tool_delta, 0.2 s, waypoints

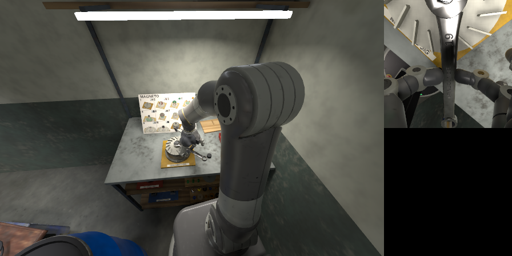R -14 649 455, 0 100 1, 62 -1 78, 13, tips 0 -18 157, 30 94 176, 0 19 160, -30 94 176. Camera 753, 0 71 71, 100 0 0

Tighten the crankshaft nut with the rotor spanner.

R501488500501499509487t500510495i500500500m500476486r500500500
